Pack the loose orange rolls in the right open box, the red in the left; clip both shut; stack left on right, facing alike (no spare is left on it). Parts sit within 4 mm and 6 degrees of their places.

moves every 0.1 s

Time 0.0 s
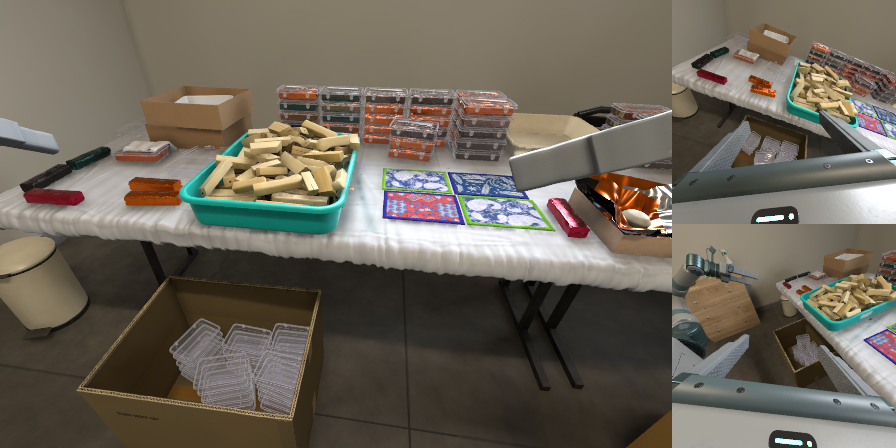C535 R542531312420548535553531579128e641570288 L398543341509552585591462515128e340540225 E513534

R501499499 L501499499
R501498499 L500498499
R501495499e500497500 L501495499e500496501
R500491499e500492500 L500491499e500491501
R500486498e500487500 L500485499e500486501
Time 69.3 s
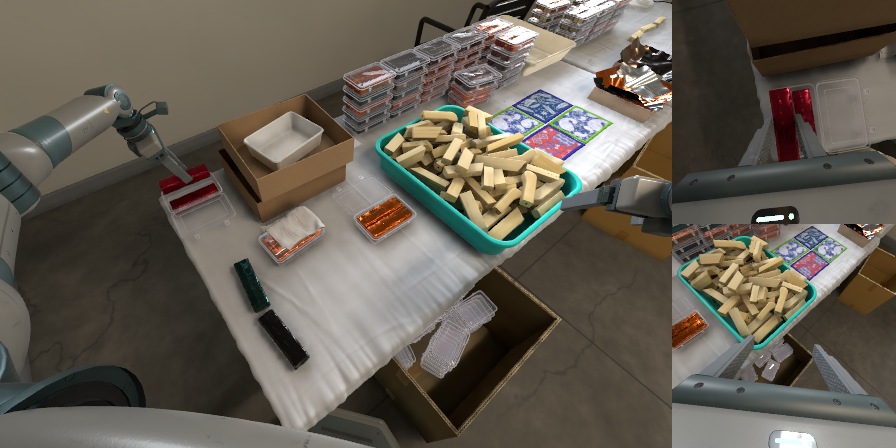C553 R625615341517581556596500471109e667552237 L392665417523596515555500416042e377582323 E513553

L501515498
L501521497
L501521497500499500500
L501515498
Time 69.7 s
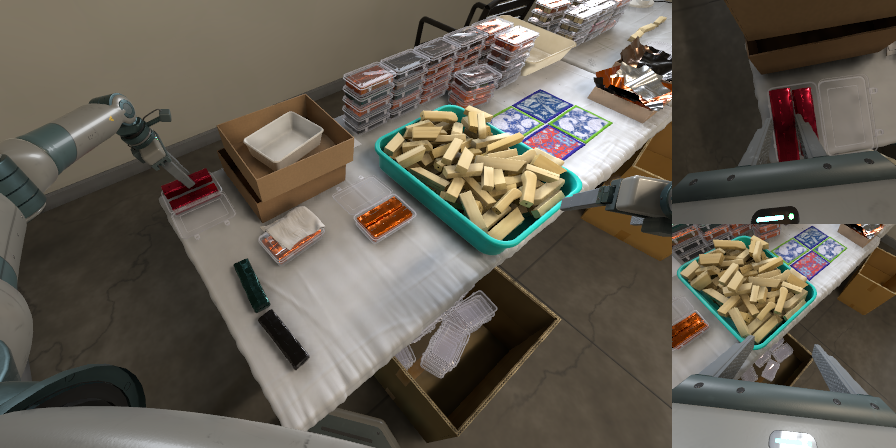C553 R625615341517581556596500471109e667552237 L392671416523596516555500417042e378584323 E513553

L501508498500500500511
hold
L500499498500500500500
hold
hold
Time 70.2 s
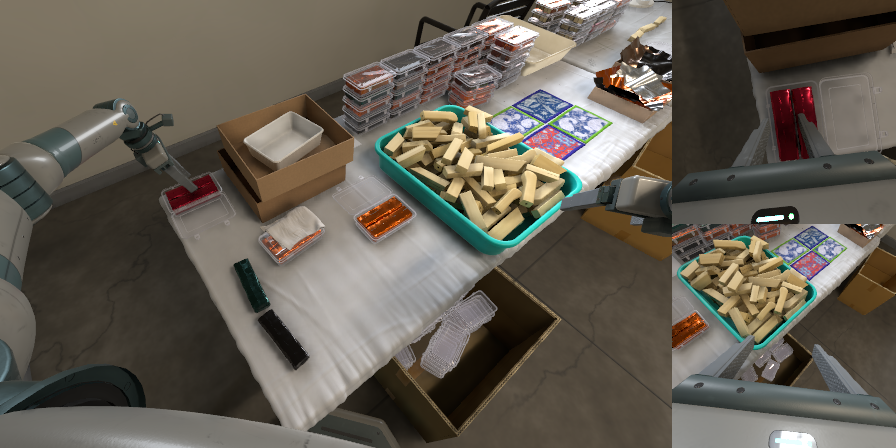C553 R625615341517581556596500471109e667552237 L392673416523596516556500417053e379585323 E513553

hold
L500499499
hold
L500495498
L501487497500499500500
L503482492501494500514
L508481482503486498500
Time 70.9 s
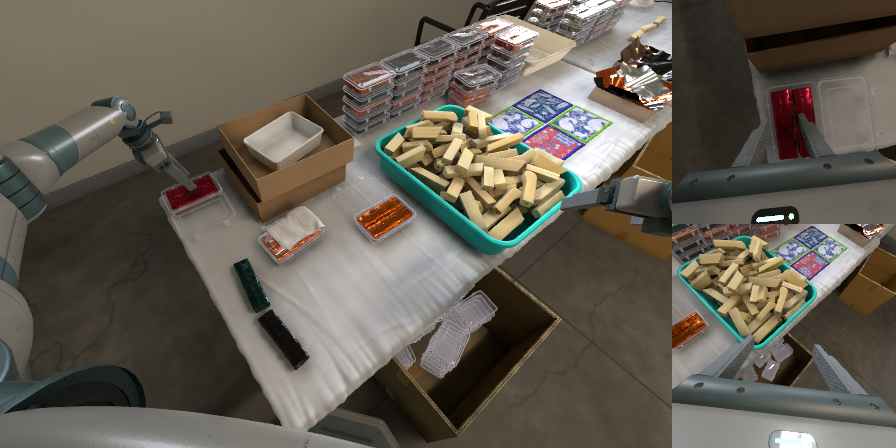C553 R625615341517581556596500471109e667552236 L393671416523596516557500418066e377584322 E513553

L513484471504478496514
L517489463506471494500
L520493457507467493514
L522496455508465493500
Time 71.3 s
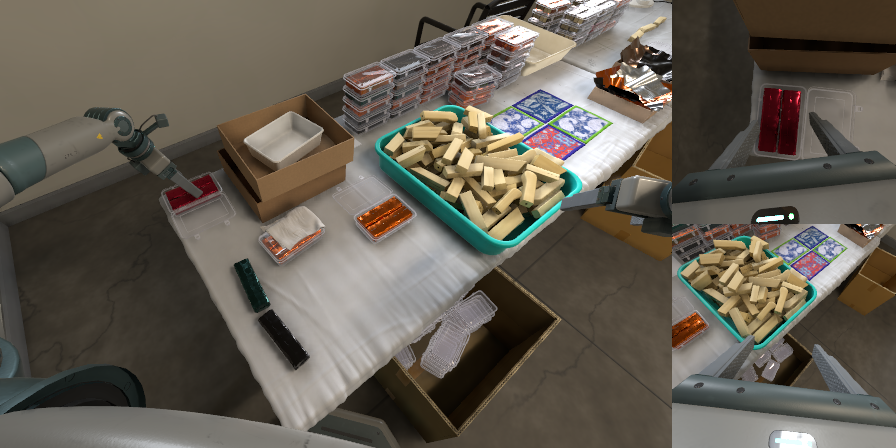C553 R625615341517581556596500471109e667552237 L397667407520594527577502436094e363580309 E513553

L523497454508464493514e468491456
L523497454508465494500e476500460
L522497455509465495500e483510464
L520497457510465496500
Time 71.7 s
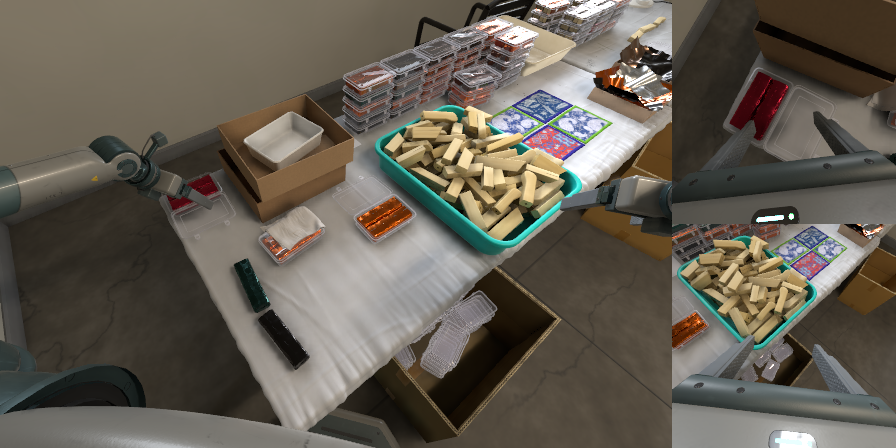C553 R625615341517581556596500471109e667552237 L403667393512590541595502469108e353579295 E513553

L520497458510464497500
L520496459511463498500
L521496460511462499500
L523496463512461501500
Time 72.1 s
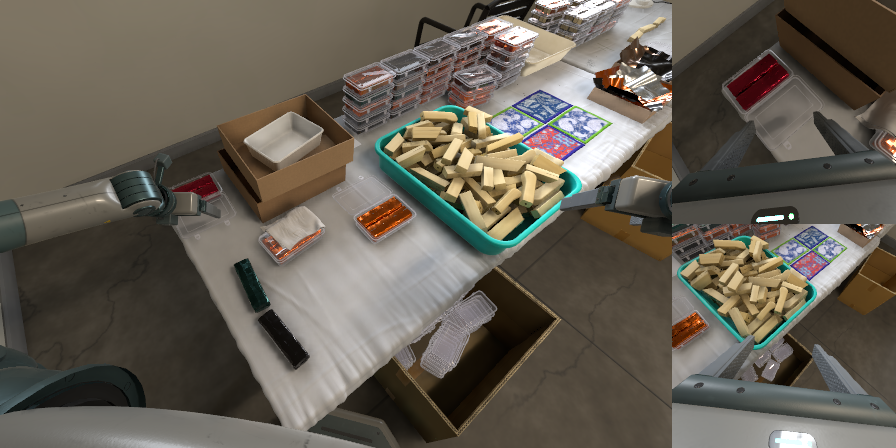C553 R625615341517581556596500471109e667552237 L409667380495585552600501507108e352584290 E513553

L525496468512461502500
L526496474510463502500e537549524
L525496484509469503500e538531538
L521497492506476503500e534514542
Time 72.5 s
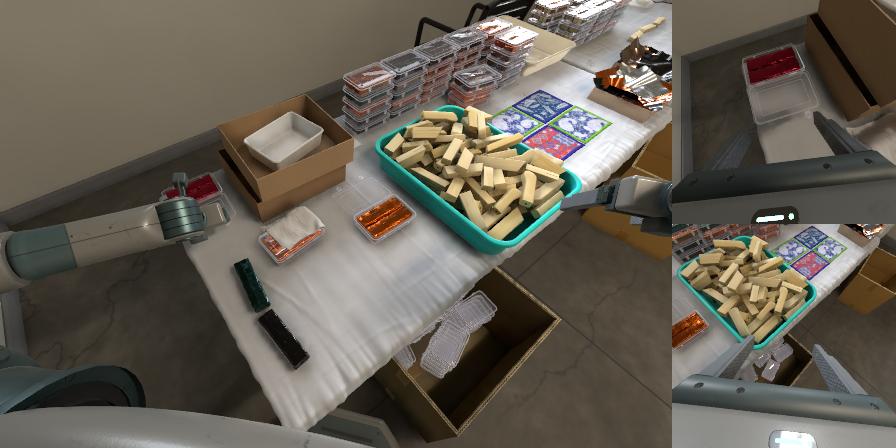C553 R625615341517581556596500471109e667552237 L417666371473579555590500544108e361598295 E513553

L514497498504485502500e524505532
L507498499
hold
hold
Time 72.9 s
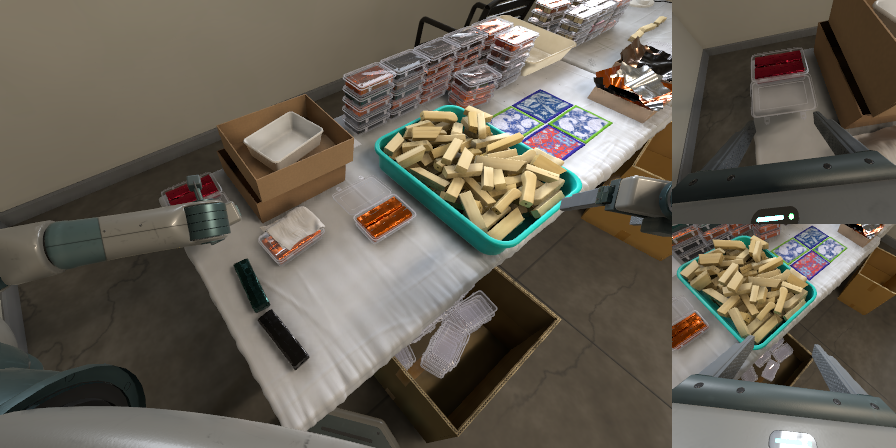C553 R625615341517581556596500471109e667552237 L420666371464577554583500556108e367599302 E513553

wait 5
L500499499
hold
hold
L494509508
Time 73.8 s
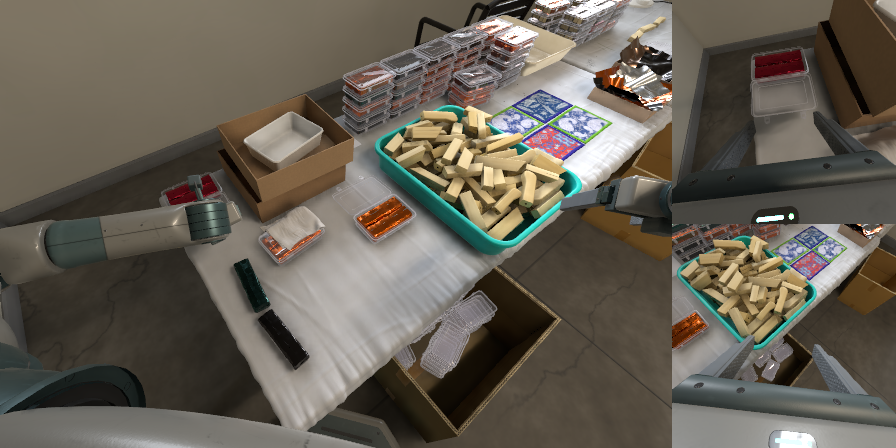C553 R625615341517581556596500471109e667552237 L420666371464577553583500556108e367600303 E513553

L489518516e501498503
L487524518500501500500e501495506
L489525516e503492510
L492523510e503490512
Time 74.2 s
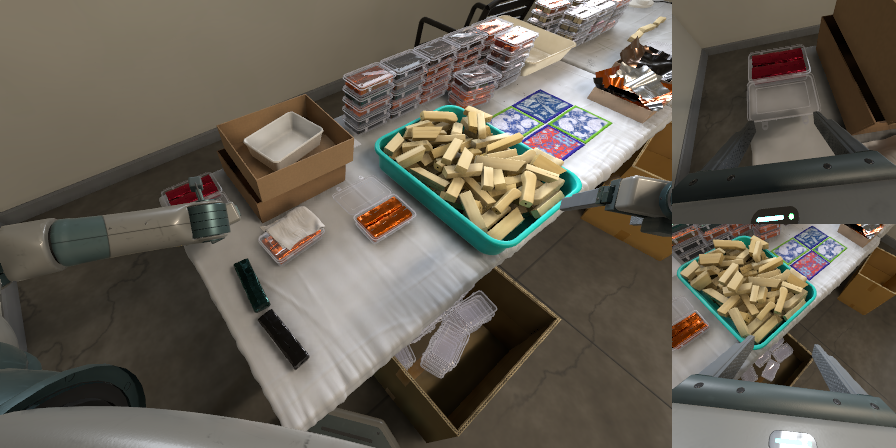C553 R625615341517581556596500471109e667552237 L417672375464577553583500555108e367598304 E513553

L496521504e504491512
L498514501e504493510
hold
L500503499500500500500
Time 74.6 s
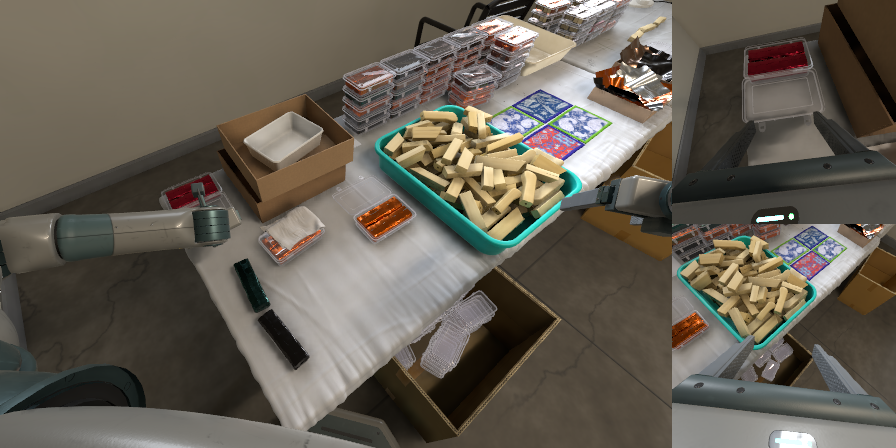C553 R625615341517581556596500471109e667552237 L416677377464576554583500555108e368596307 E513553

L500501499500500500497
L499500499500500500496
hold
L499499499500500500497
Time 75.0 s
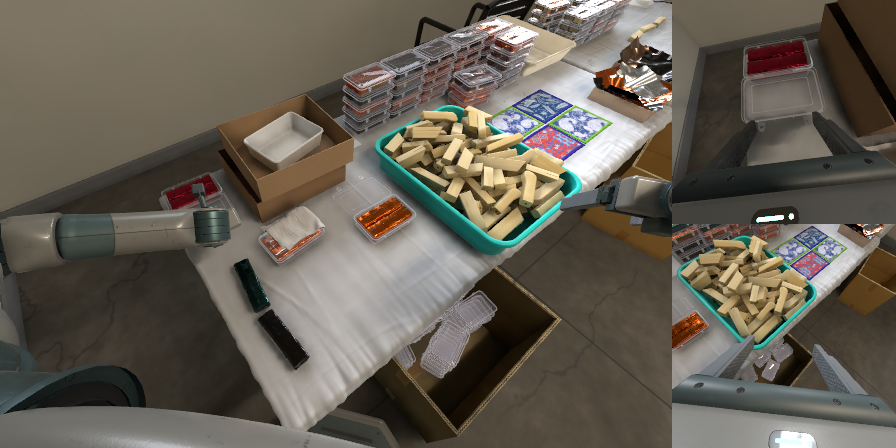C553 R625615341517581556596500471109e667552237 L416678377464577554583500555104e368596307 E513553

hold
L500499499500500500497
hold
hold
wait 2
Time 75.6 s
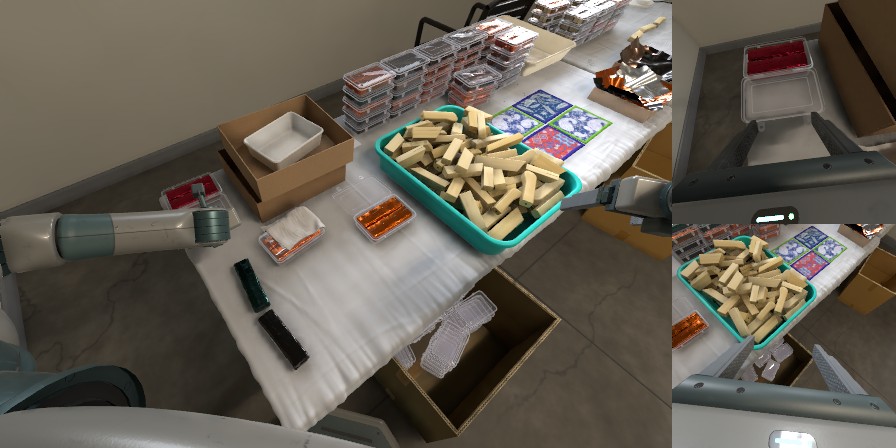C553 R625615341517581556596500471109e667552237 L416678377464577554583500555099e368596307 E513553

L500488499
L500476500
L498462503
L495454507
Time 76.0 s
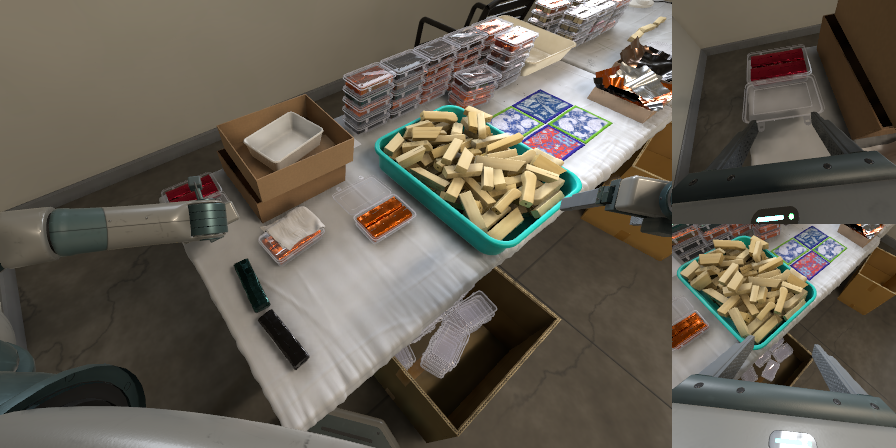C553 R625615341517581556596500471109e667552237 L416671377464577553583500555099e367594307 E513553

L491450512
L487451517
L483454523e491473504
L480458528
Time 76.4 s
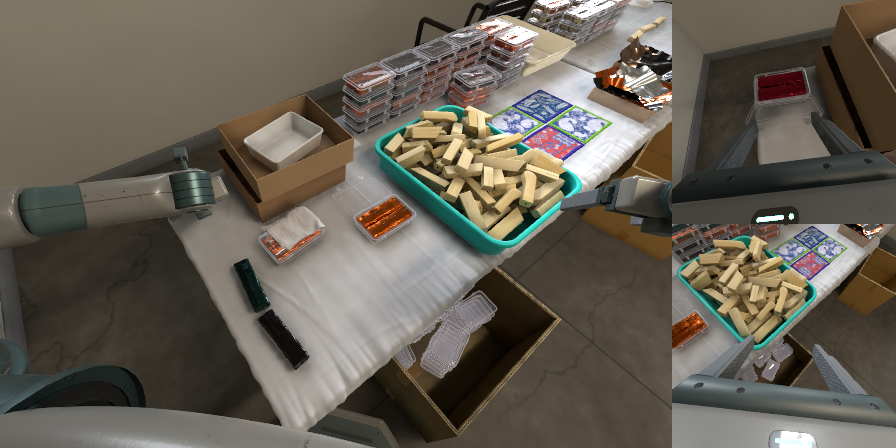C553 R625615341517581556596500471109e667552237 L412656383464577553584500555099e364586307 E513553

L477464533501499500500
L474470537
L472477540
L470484542
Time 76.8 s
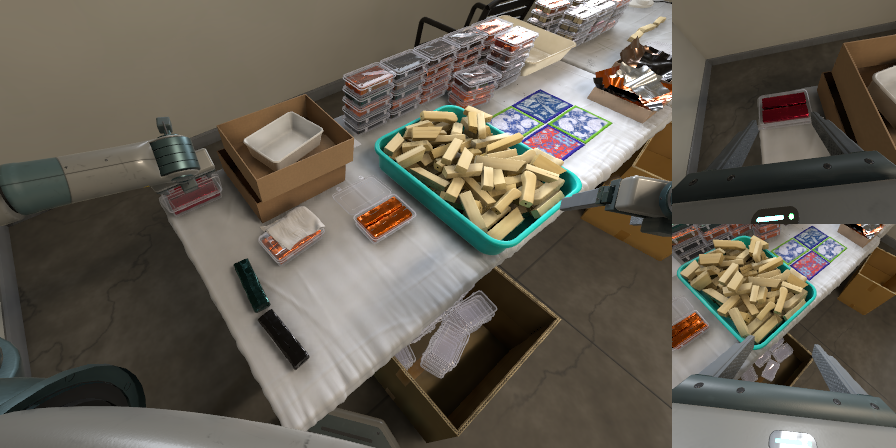C553 R625615341517581556596500471109e667552237 L405647395464577553583500556099e362580308 E513553

L470492543
L469499543
L470508543
L471515542
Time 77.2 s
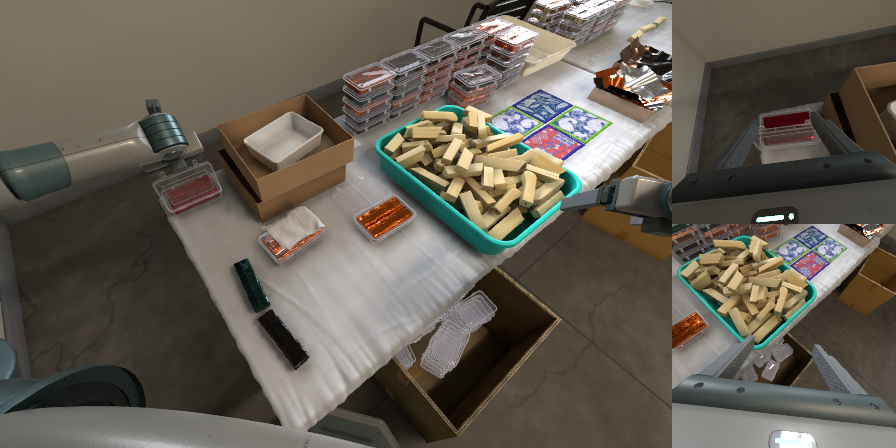C553 R625615341517581556596500471109e667552237 L395647408464577553583500556099e363579310 E513553

L473523539
L475529536
L478535531e518514514
L481540527
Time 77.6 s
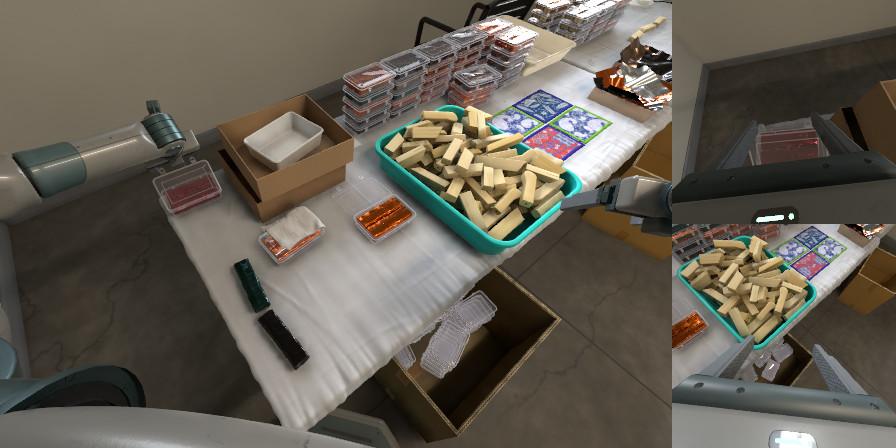C553 R625615341517581556596500471109e667552237 L388656419464577553583500556099e367582313 E513553

L486541520
L490541515
L493538509
L496533505
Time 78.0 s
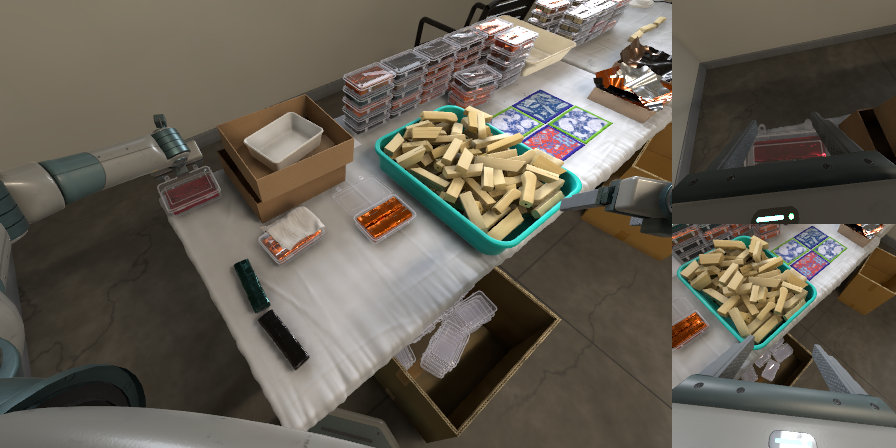C553 R625616341517581556596500471109e667552237 L384669425464576554583500556099e372588316 E513553

L498523502
L499513500
hold
hold
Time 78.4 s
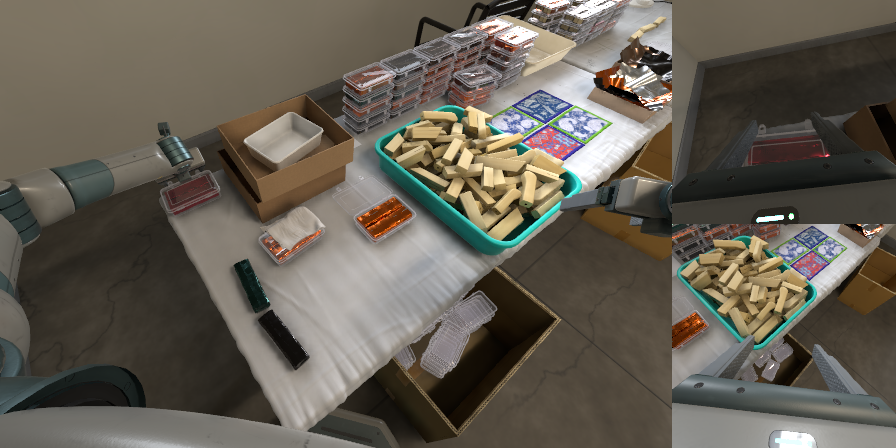C553 R625616341517581556596500471109e667552237 L384674425464576554583500556099e375591317 E513553

hold
hold
L500499499500500500520
hold
hold
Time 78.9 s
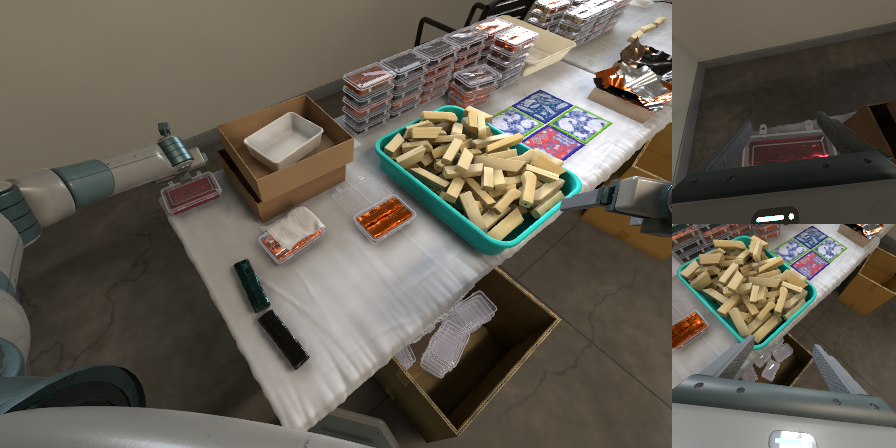C553 R625616341517581556596500471109e667552237 L384674425464576553583500556119e375591317 E513553

hold
L500495499500501499500
L500489500
L497483507499507499500
L492482517498517499500
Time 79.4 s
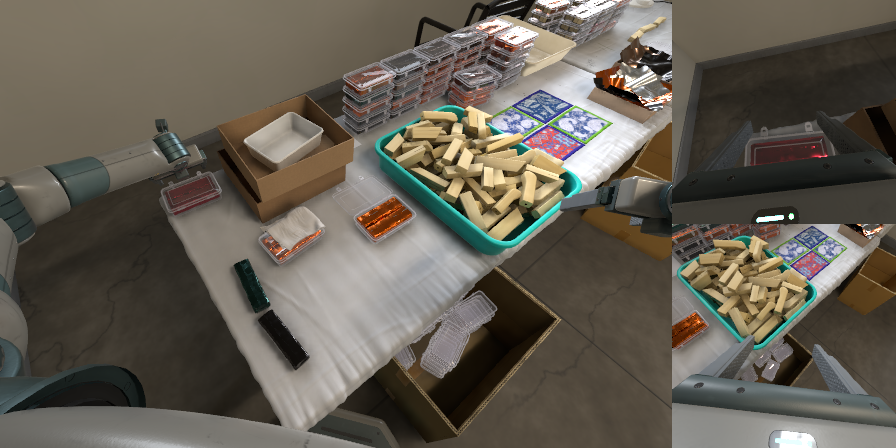C553 R625616341517581556596500471109e667552237 L384671426466577554585500553119e374590317 E513553

L487484526497526498500
L485490528497531498500e494481504
L486493526498533498500e497483506
L490494518498532499500e498485505
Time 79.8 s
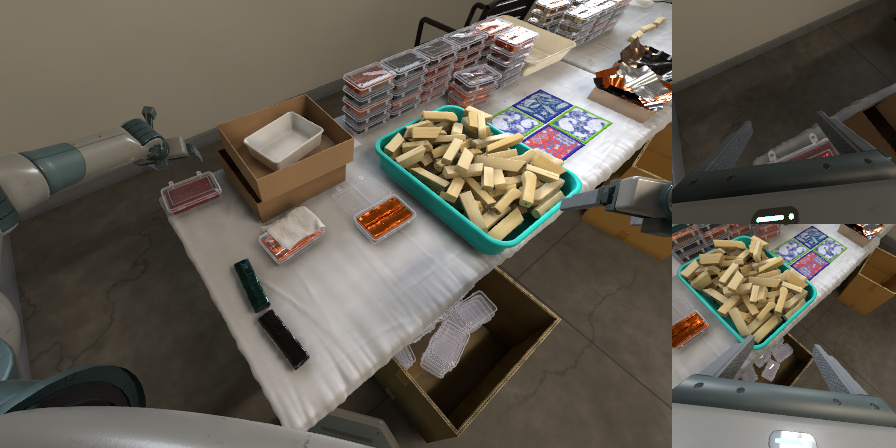C553 R625615341517581556596500471109e667552237 L380669434486580559597500523119e371584317 E513553

L493494508499531500500
L497494498499531500500
L500496488498533500500
L504496481498534500500
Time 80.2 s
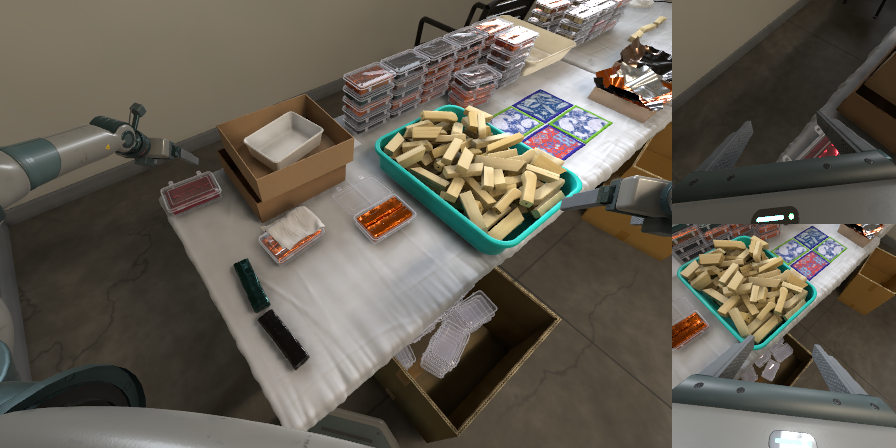C553 R625615341517581556596500471109e667552237 L379667434506581558600500490119e369581316 E513553

L507497472497537500500
L511498464497538501500
L514497457497540501500
L515497452497540502500
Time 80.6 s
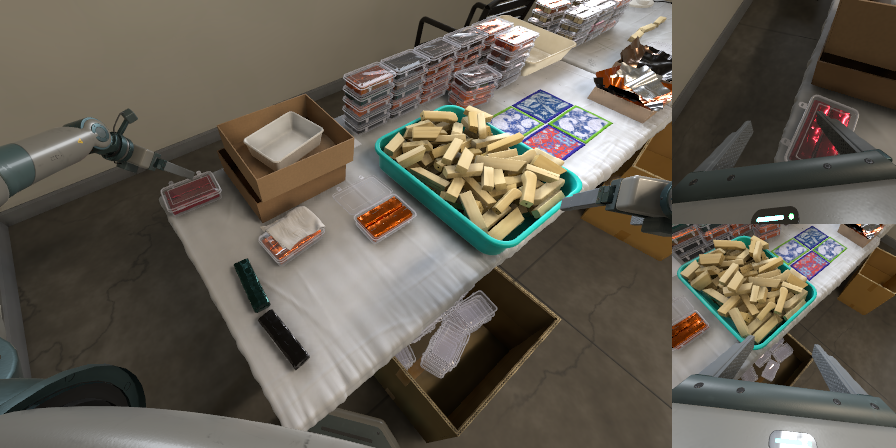C553 R625615341517581556596500471109e667552237 L381667423526584548588500452119e365581311 E513553

L515497449497541502500
L514497449498539502500
L512498456498533501500
L509498466499525501500
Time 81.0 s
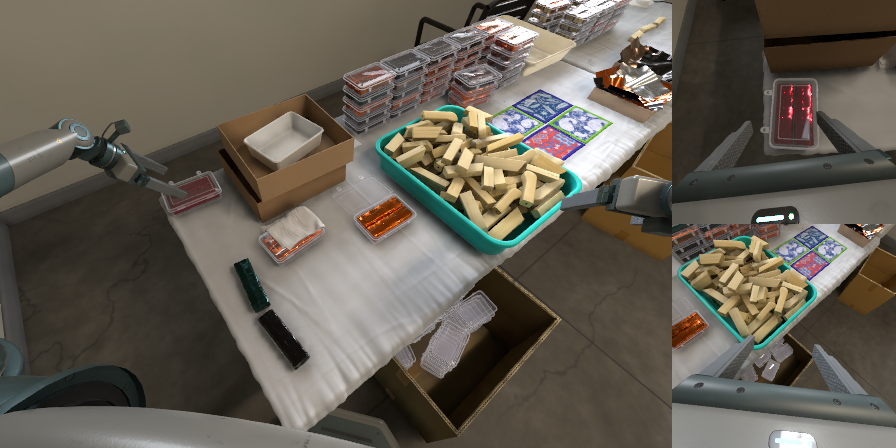C553 R625615341517581556596500471109e667552237 L385667409541585533563500423119e361580307 E513553

L506498479499516501500
L503498489
L502499495499503500500
hold
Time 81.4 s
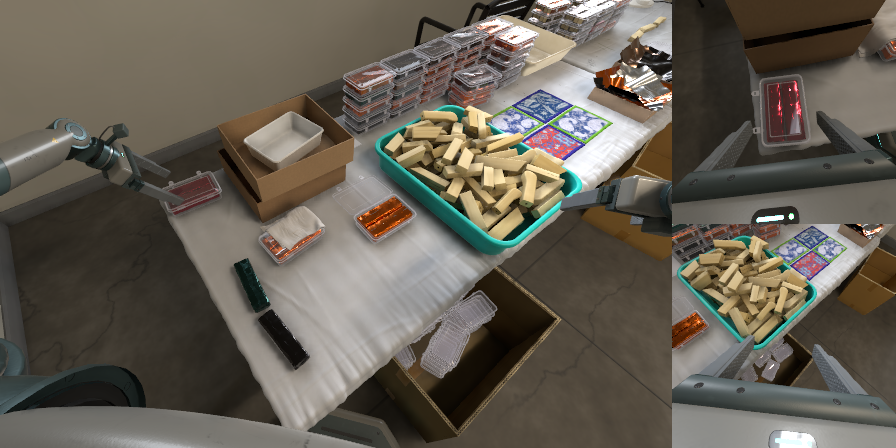C553 R625615341517581556596500471109e667552237 L386667406543586528555500417119e361580306 E513553

hold
hold
L500511500500502500500
L499523500500504500500
L500530500
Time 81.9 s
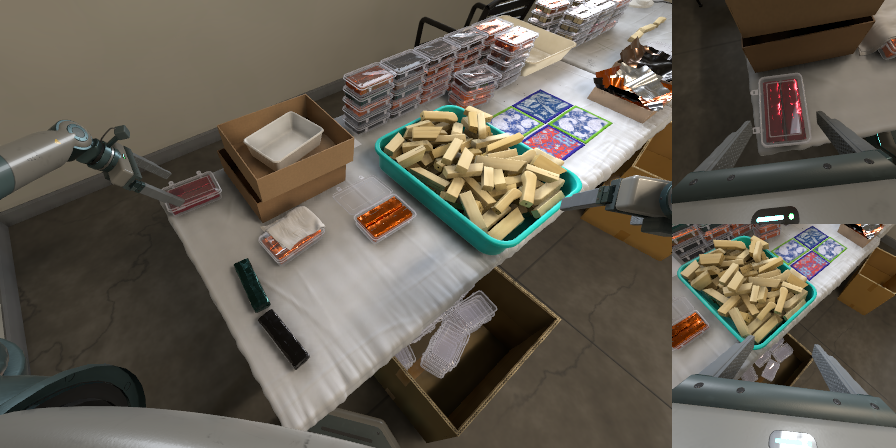C553 R625615341517581556596500471109e667552237 L386669406544586527554500416119e362582307 E513553

L500529500
L500520499
hold
hold
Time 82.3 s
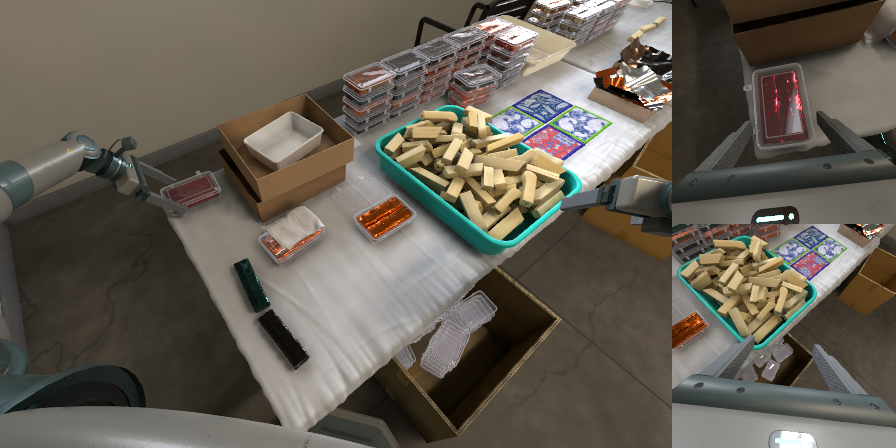C553 R625615341517581556596500471109e667552237 L386676406544585527552500415119e365587309 E513553

L500503498500500500495
hold
L500502498499500500495
hold
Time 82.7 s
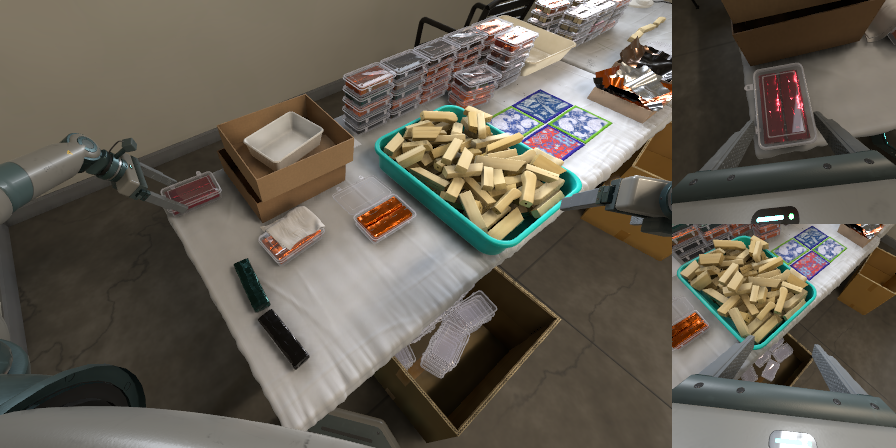C553 R625615341517581556596500471109e667552237 L386677406544585528552501415109e365587309 E513553

L500502498498500500495
hold
L500501499499500500495
hold
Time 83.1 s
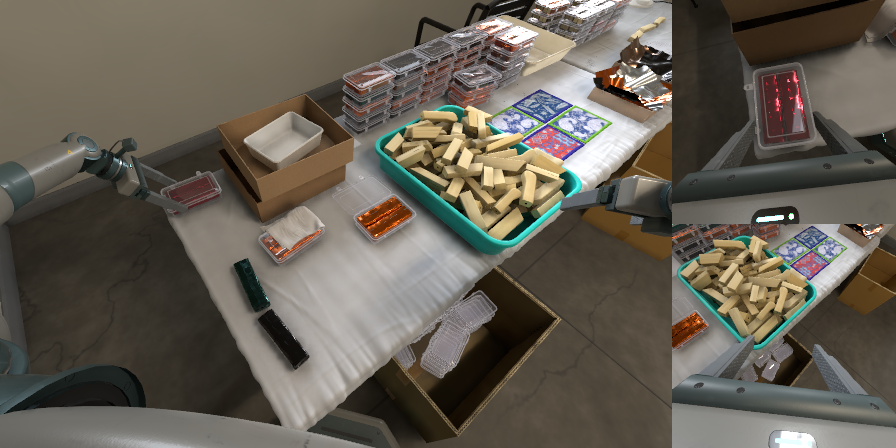C553 R625615341517581556596500471109e667552237 L386677406544586527552501415106e366587310 E513553

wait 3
L500502498
L500503498
L500504498
L500505498
hold
L500506498
L500507498
L500508498
L500509498
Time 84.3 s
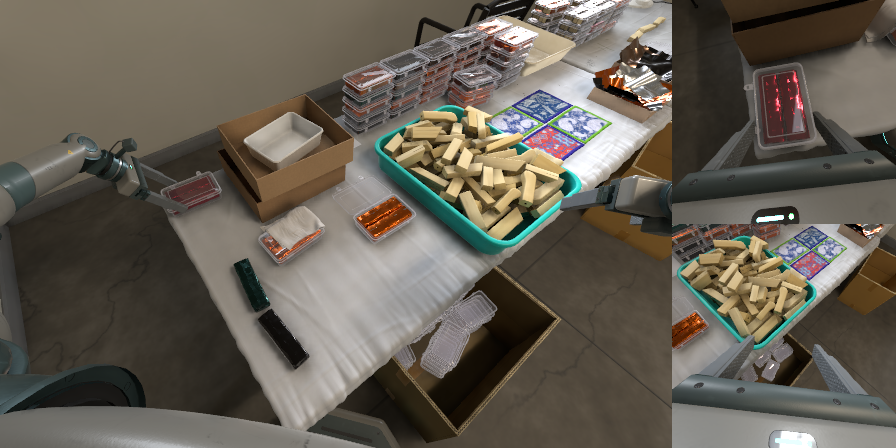C553 R625615341517581556596500471109e667552238 L385677407544585528552501415106e366587310 E513553

L500510498
hold
hold
hold
L500510498499500501514
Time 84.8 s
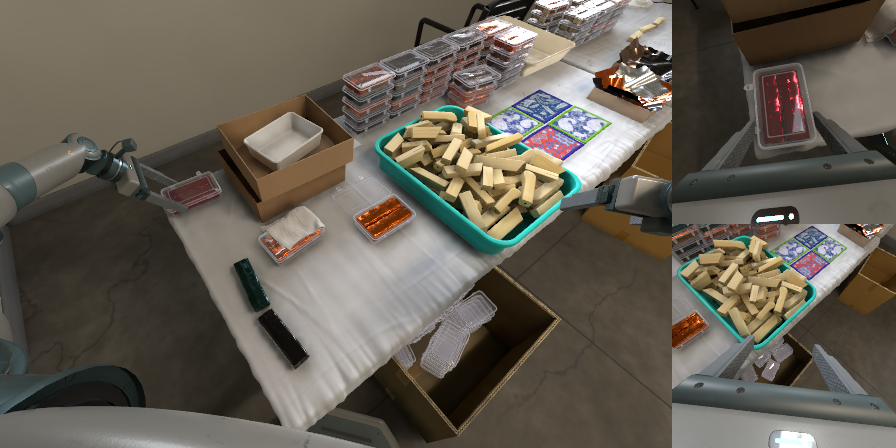C553 R625615341517581556596500471109e667552238 L385677407544585528552501415108e366588311 E513553

hold
hold
L499497499500500500500
L502486499
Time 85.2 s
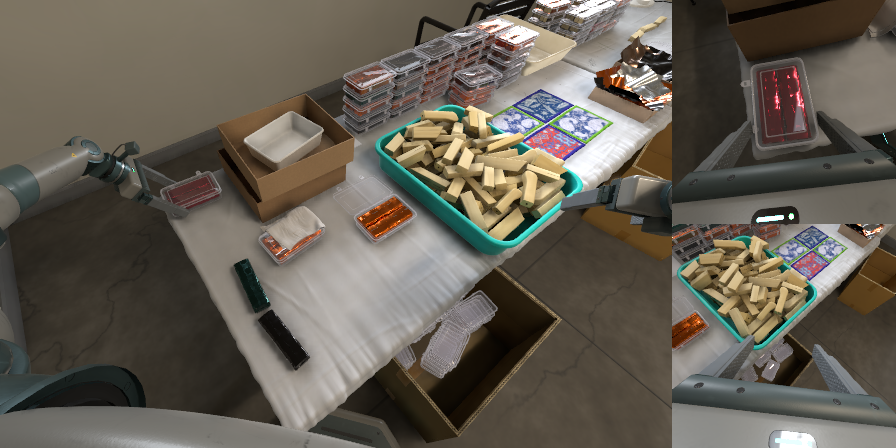C553 R625615341517581556596500471109e667552237 L386680406544586527552500415120e367588310 E513553

L507469502
L519463511
L535471521
L546487527
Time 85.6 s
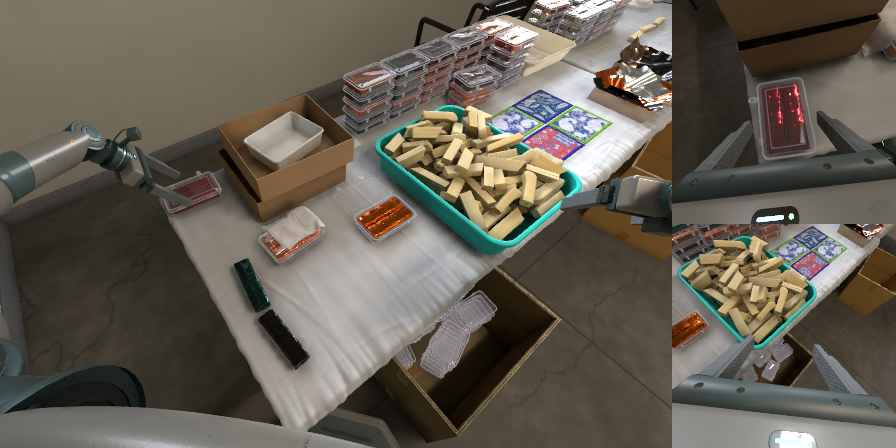C553 R625615341517581556596500471109e667552237 L392671410544586527552500414120e366584311 E513553

L549501529
L540511523
L525518514
L512519506
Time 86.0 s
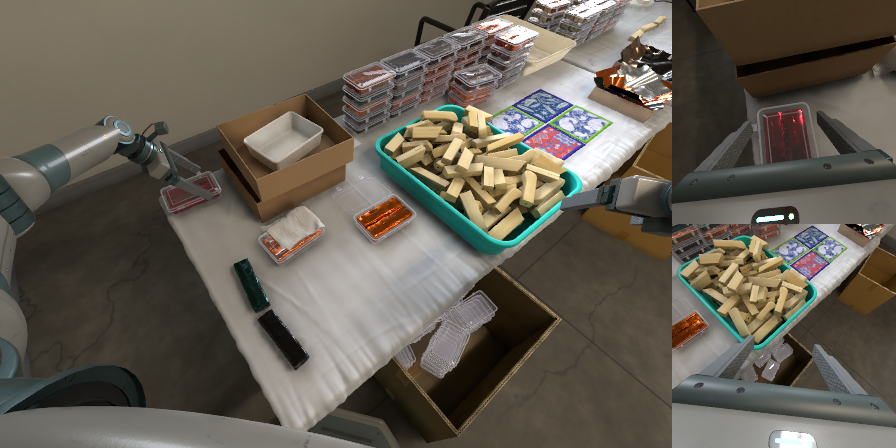C553 R625615341517581556596500471109e667552237 L403674417544586527552500415120e374587318 E513553

hold
L503509499
hold
L501501498500500500495
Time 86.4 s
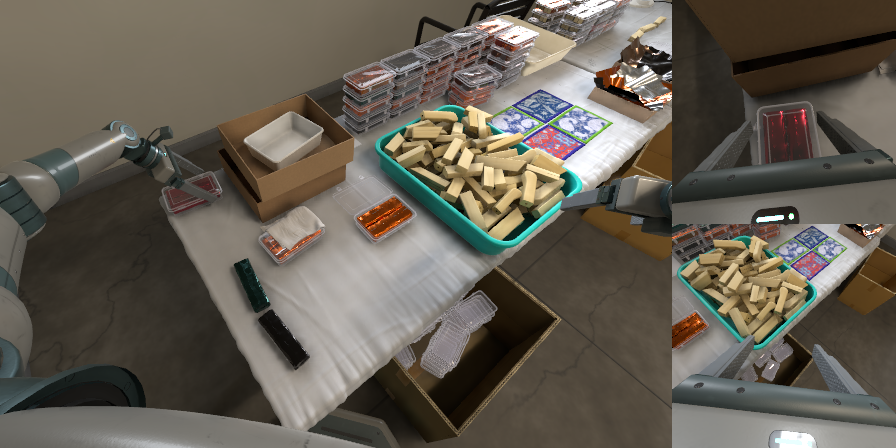C553 R625615341517581556596500471109e667552237 L404677417544586527552500415116e376589319 E513553

hold
L501499498500500500495
hold
L500499499500500500495
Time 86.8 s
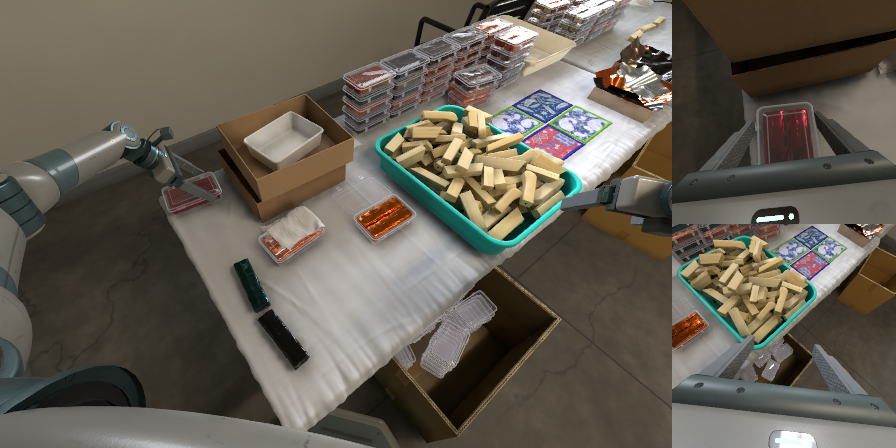C553 R625615341517581556596500471109e667552237 L404677417544586527552500415106e376590319 E513553

hold
L500499499500500500495
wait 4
L500500499
L500501499
L500502499
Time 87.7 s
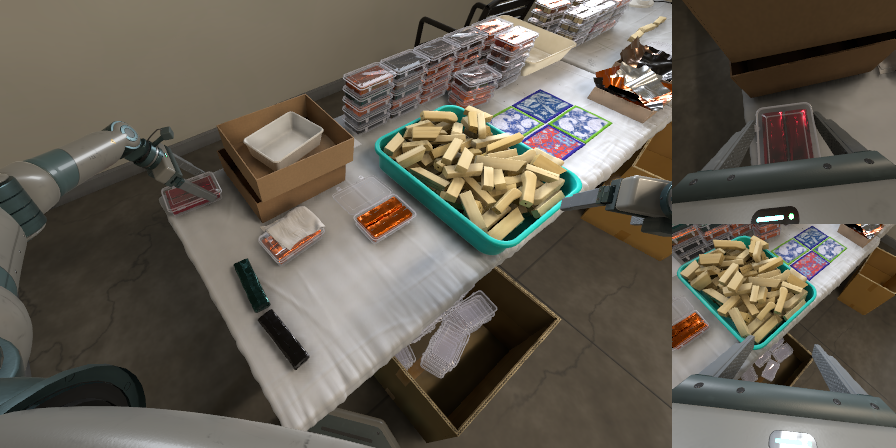C553 R625615341517581556596500471109e667552237 L404677417544586527552500415106e376590319 E513553

L500503499
hold
L500504499
L500505499
L500506499
L500507499
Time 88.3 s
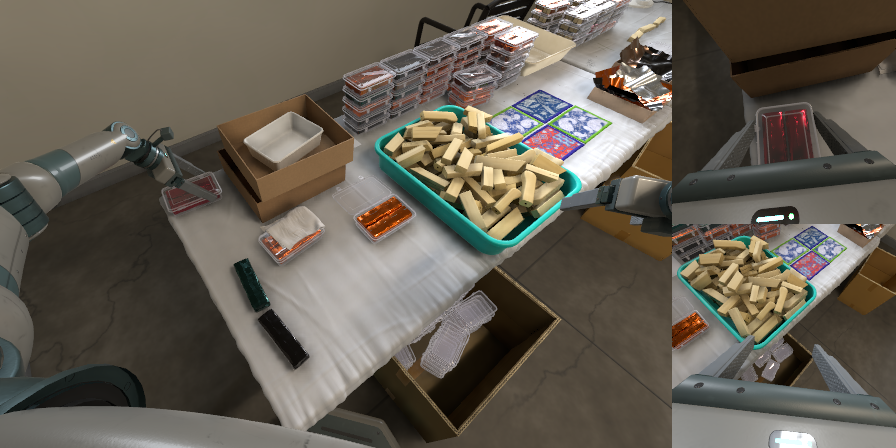C553 R625615341517581556596500471109e667552237 L404677418544585527552500415106e376590320 E513553

hold
hold
hold
L500508499499500500513
hold
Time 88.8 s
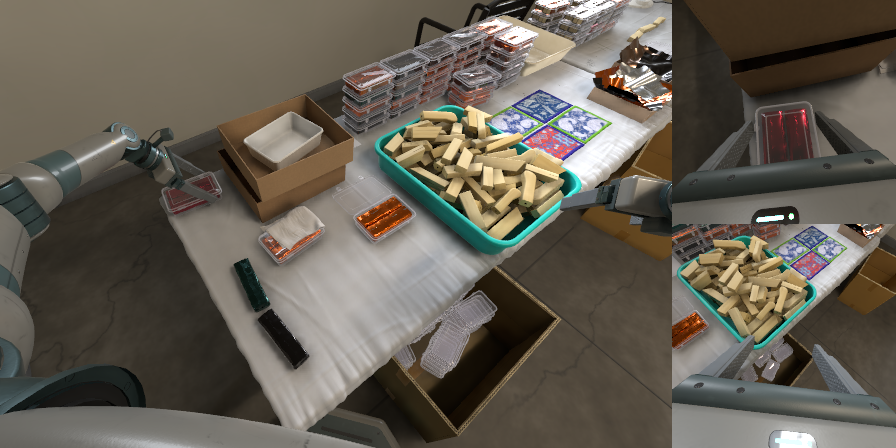C553 R625615341517581556596500471109e667552237 L404679417544586527552500415119e377590320 E513553

L500506499
hold
hold
hold
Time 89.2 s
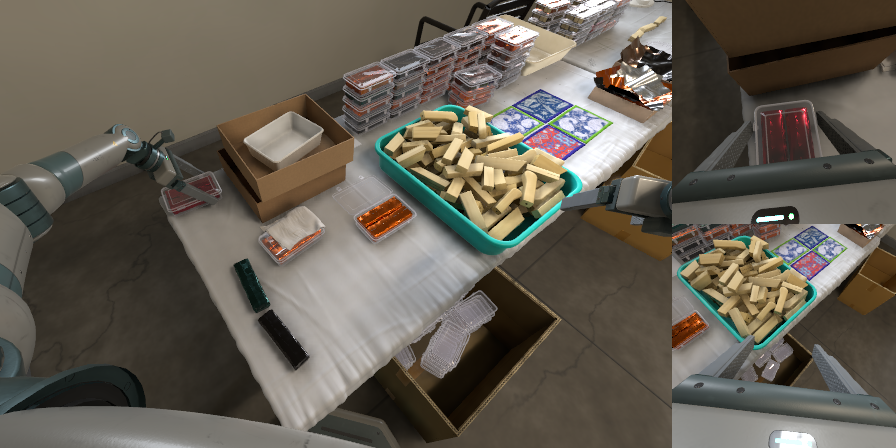C553 R625615341517581556596500471109e667552237 L404680417544586527552500415119e377591319 E513553

hold
hold
R479506514499496500500 L501491500
R458512528499491500500 L501482499
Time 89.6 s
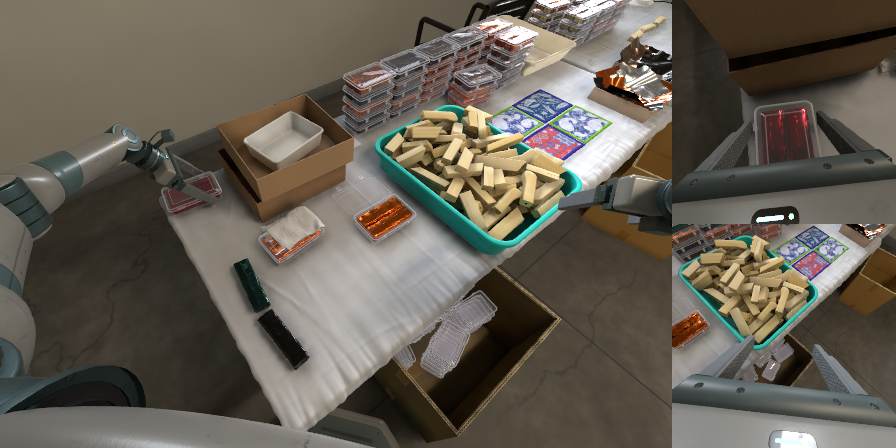C553 R623616343516581556596500473109e667552238 L404679417544586527552500415119e377591320 E513553

R440517541499487500500e483507566 L502468498501499500500
R433520546499486500500e477507573 L504459496501497500500
R433520545499486500500 L511452490501493500500
R435518543499487501500 L519449482501487499500
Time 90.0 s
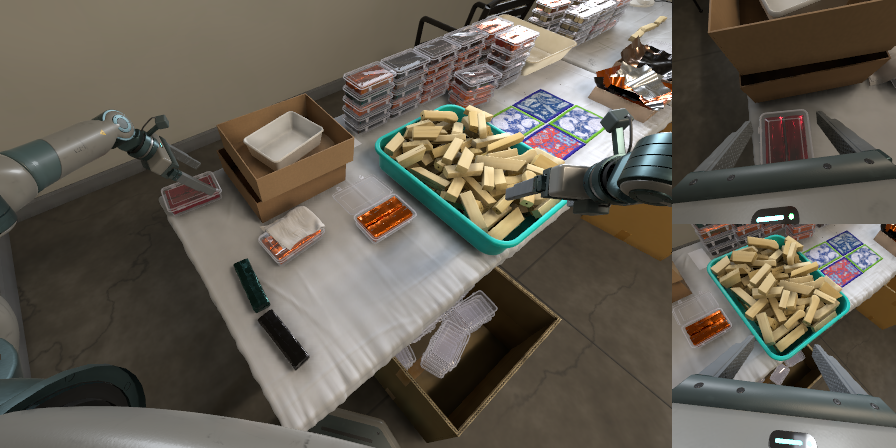C553 R603622356508582557599500487109e661554258 L406667416543586529556501417119e370584315 E513553

R436518542500487501500 L526448474501482499500e462463470
R434518544500486501500 L532448468501479498500
R432520546500485500500 L536447465502477497500
R431521547499485500500e455512562 L538448463502476497500
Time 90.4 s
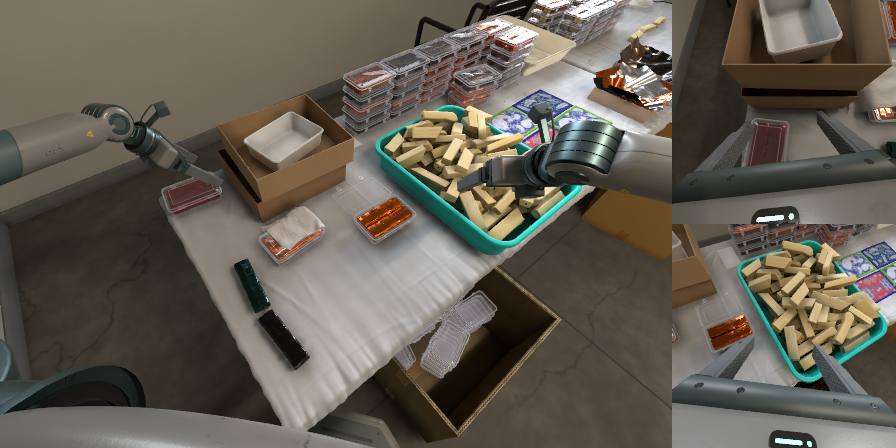C553 R583628371499583556600500502109e651558278 L415651407535585540573502432119e359573306 E513553

R430520547499485500500e452511559 L538447464502476497500
R430520547499485500500e449511556 L538447463502475497500
R430519546500485500500e447511552 L537446464502475497500
R430520546500485500500e444512549 L536447464502475497500
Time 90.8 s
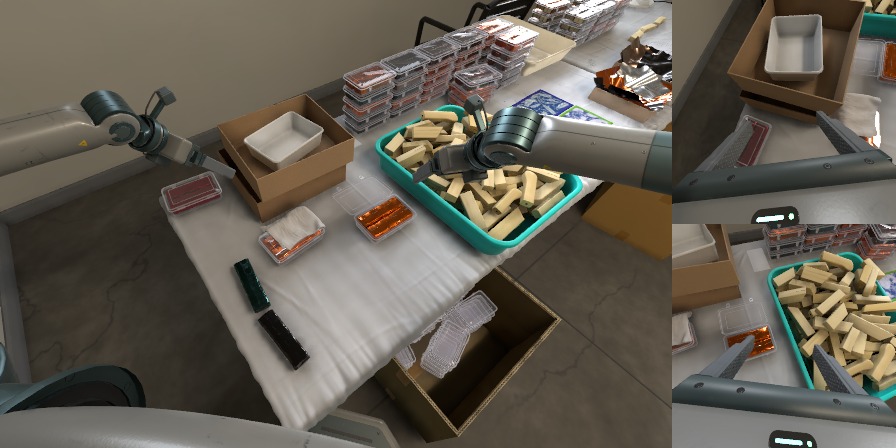C553 R561635386490584554598500518109e636561295 L426636396525583549588501453119e353566300 E513553

R431520547500485500500e440514546 L536446464503475498500
R431520547500485500500e437514543 L535447464503475498500
R432522546500485500500e433516540 L531453468503478498500
R432524545500485500500e429518537 L525461474502482499500
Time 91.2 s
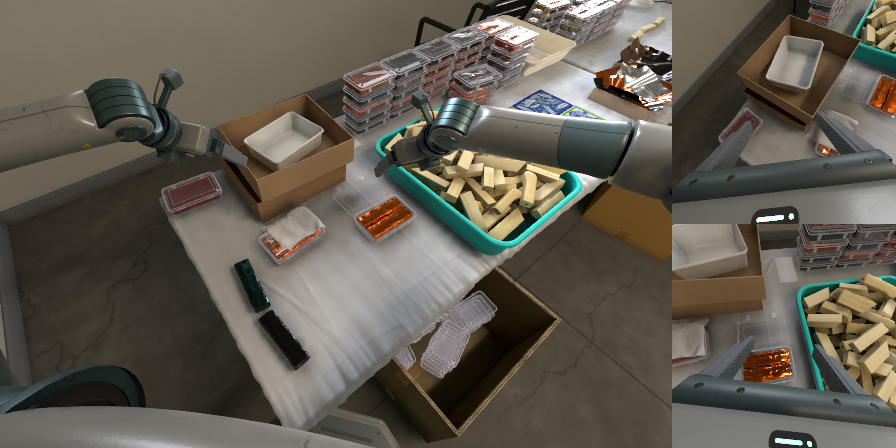C553 R540642400482584551594500533109e617565309 L436621386513581557597501476119e354565302 E513553

R435530544500484500500e427521532 L516474482501488499500
R438537542500484500500 L509485490
R448549534500483500500 L504493495500497500500
R460560525500483500500
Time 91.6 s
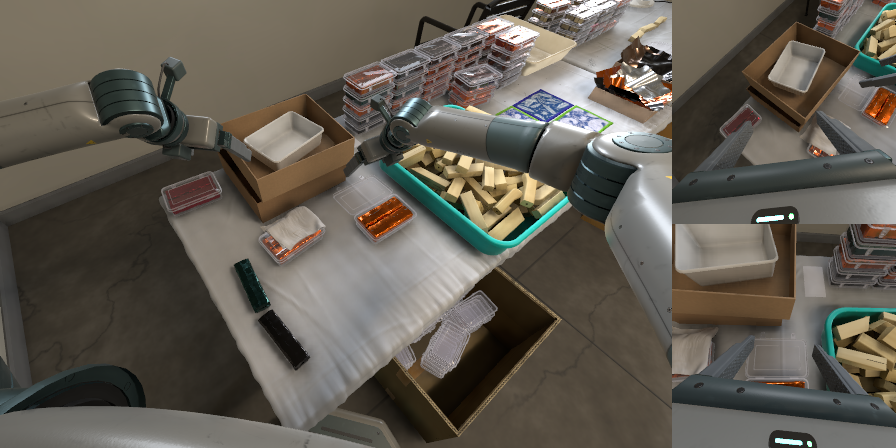C553 R521654413474585545587501550109e595572318 L439616382509581558599500484119e357565305 E513553

R476553515500487500500
R489535507501492500500 L502498498
R497516502
hold
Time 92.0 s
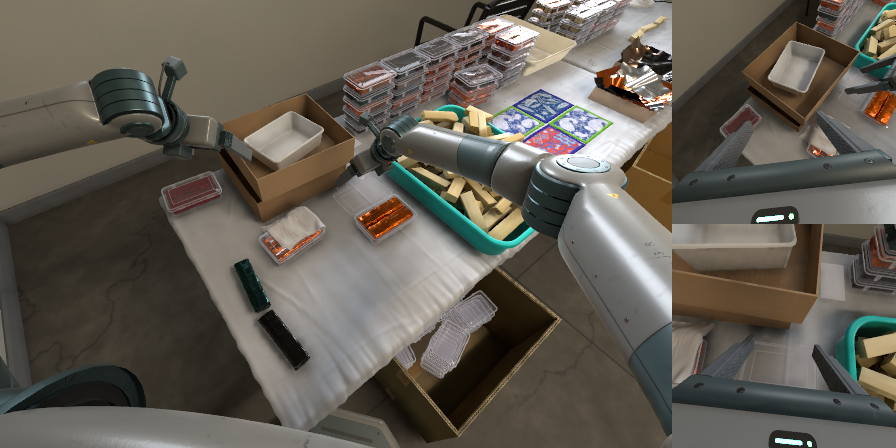C553 R517665416470585543582500557109e583582319 L440615382509581558599500484119e357565306 E513553

hold
hold
R494508508
R489517516
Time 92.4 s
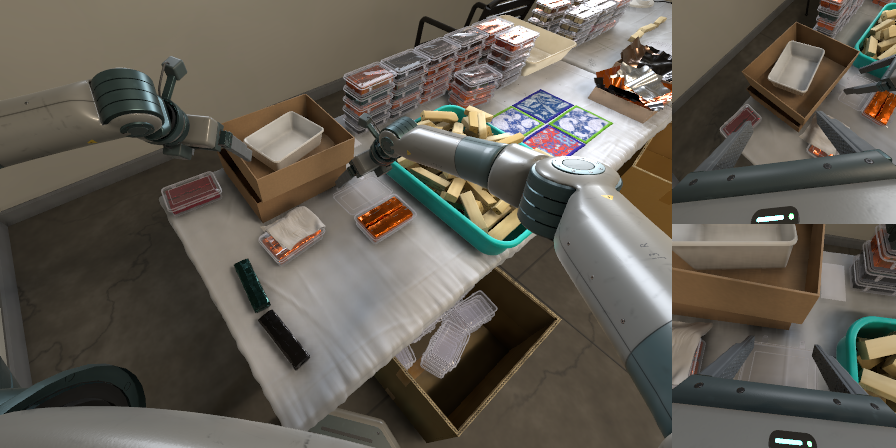C553 R516667417469585543582500558109e582583319 L439615382509581558599500484119e357565306 E513553

R487523517
R490525514
R495523508501501500500
R498520503
